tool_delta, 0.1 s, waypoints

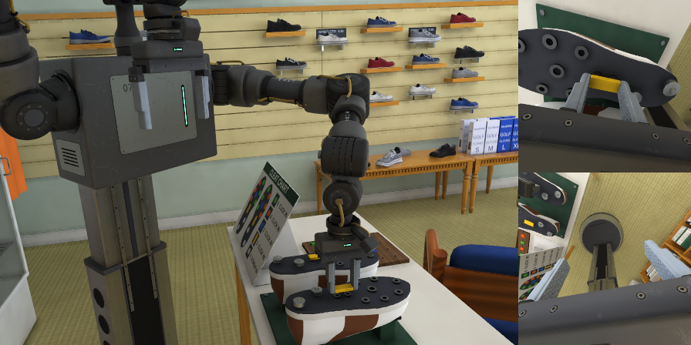R -145 86 661, 0 100 0, -65 0 -76, 110. L 156 478 746, 0 100 0, -98 0 -19, 41. Base. Camera 1442, -1 28 96, 100 5 0

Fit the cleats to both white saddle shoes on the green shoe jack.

R500500500 L500501504500500499490 B500500499
